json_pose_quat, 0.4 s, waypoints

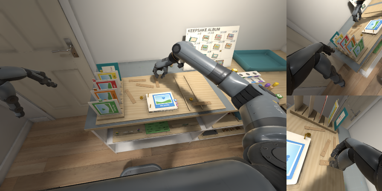R 642 -193 96, -1 0 -100, 41 91 0, 14, tips 17 32 124, 25 62 125, 6 62 125, -13 40 67. L 372 294 307, 0 1 -100, -94 34 0, 96, tips 17 13 122, 29 -106 123, 6 -107 125, -18 -107 121. Base. Head -8 52. Camera 124 -11 574, 61 -9 -79, -14 -99 0
{"right": {"position": [0.642, -0.193, 0.096], "rotation": [0.005, -0.208, -0.978, 0.000], "gripper": 0.014, "thumb": [0.017, 0.032, 0.124], "index": [0.025, 0.062, 0.125], "middle": [0.006, 0.062, 0.125], "ring": [-0.013, 0.040, 0.067]}, "left": {"position": [0.372, 0.294, 0.307], "rotation": [0.002, -0.573, 0.820, 0.002], "gripper": 0.096, "thumb": [0.017, 0.013, 0.122], "index": [0.029, -0.106, 0.123], "middle": [0.006, -0.107, 0.125], "ring": [-0.018, -0.107, 0.121]}, "base": [0.000, 0.000, 0.000], "head": [-0.139, 0.906]}

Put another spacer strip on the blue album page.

{"right": {"position": [0.683, -0.167, 0.063], "rotation": [-0.001, -0.002, -1.000, -0.004], "gripper": 0.013, "thumb": [0.017, 0.031, 0.124], "index": [0.025, 0.063, 0.125], "middle": [0.006, 0.063, 0.125], "ring": [-0.013, 0.040, 0.066]}}
